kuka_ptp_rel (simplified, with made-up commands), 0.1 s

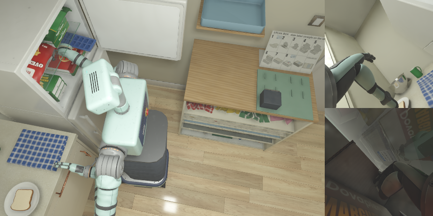R joints 35 22 26 75 5 -27 18, 654 -514 1232, 77 -30 -56, 49 -28 82, 0, tips 18 37 68, 14 40 104, 5 37 62. L joints 1 64 -65 137 73 91 -101, 316 229 1114, 88 1 -47, -47 0 -88, 81, tips 13 26 94, 17 -104 94, 4 -104 95. Torso joints 438. Base. Camera -232 381 2250, 5 -44 -90, -100 -10 -1

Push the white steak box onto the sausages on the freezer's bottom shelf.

R: PTP_REL {A1 0.60, A2 0.15, A3 -0.02, A4 -0.94, A5 0.17, A6 -0.46, A7 0.08}
R: GRIP(0.3)
